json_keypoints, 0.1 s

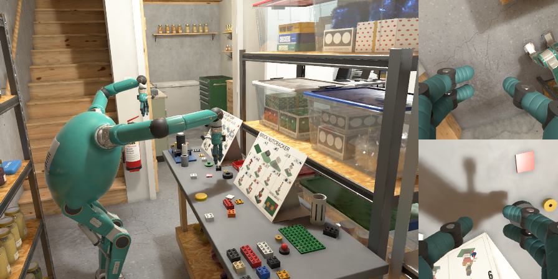R 532 -504 125, 0 1 -100, 66 75 1, 32, tips 0 -25 145, 12 24 147, -12 24 146. L 440 347 242, -1 0 -100, -58 -81 0, 31, tips 0 25 145, 12 -23 147, -12 -23 147. Base. Camera -259 -1866 683, 46 84 -27, 87 -49 -3
{"right": {"points": [532.5, -505.7, 244.7, 514.8, -523.7, 124.6, 549.2, -484.7, 124.9], "thumb": [0.0, -25.3, 145.2], "index": [11.5, 23.6, 146.8], "middle": [-11.5, 23.9, 146.2]}, "left": {"points": [441.2, 346.6, 362.1, 425.6, 326.3, 242.1, 455.4, 367.7, 242.1], "thumb": [0.0, 24.8, 145.4], "index": [11.5, -23.3, 146.7], "middle": [-11.5, -23.3, 146.7]}, "base": [0.0, 0.0, 0.000]}

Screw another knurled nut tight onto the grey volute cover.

{"right": {"points": [519.3, -554.8, 230.7, 504.7, -575.4, 110.6, 532.5, -531.5, 110.9], "thumb": [0.0, -25.1, 145.1], "index": [11.5, 24.4, 146.7], "middle": [-11.5, 23.9, 146.0]}, "left": {"points": [441.4, 346.6, 362.0, 425.6, 326.1, 242.0, 455.8, 368.0, 242.0], "thumb": [0.0, 24.5, 145.3], "index": [11.5, -23.7, 146.8], "middle": [-11.5, -23.6, 146.8]}, "base": [0.2, 0.1, 0.000]}
